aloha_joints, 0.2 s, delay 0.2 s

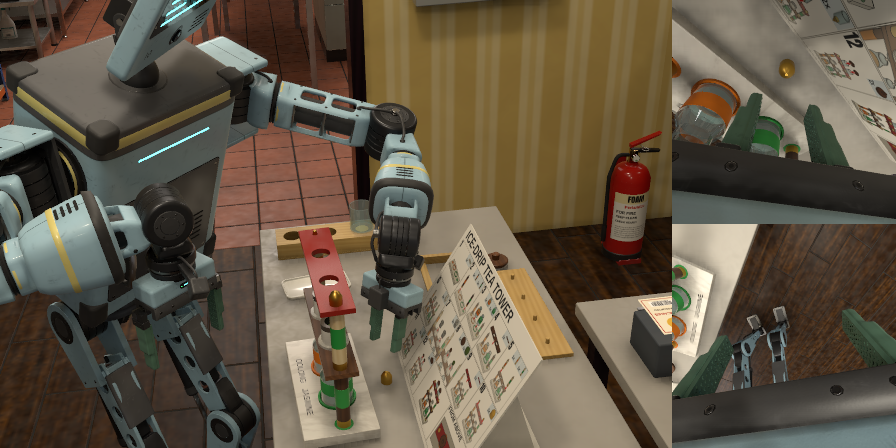R joints 116 58 -85 118 -83 97 -114, 419 -270 317, 0 0 -100, -10 -100 0, 110. L joints 93 33 -93 91 -96 70 -44, 497 129 100, -4 -19 -98, 98 -19 0, 44. Torso joints 461. Base. Camera 1239 -924 1055, -55 68 -48, 80 60 -6
[1.630, 0.582, -1.628, 1.581, -1.674, 1.222, -0.767, 0.40, 2.018, 1.019, -1.484, 2.062, -1.440, 1.699, -1.990, 1.00, 0.461, 0.000, 0.000, 0.000]

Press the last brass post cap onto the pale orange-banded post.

[1.526, 0.538, -1.658, 1.469, -1.736, 1.123, -0.819, 0.40, 2.018, 1.019, -1.485, 2.062, -1.441, 1.698, -1.991, 1.00, 0.461, 0.000, 0.000, 0.000]
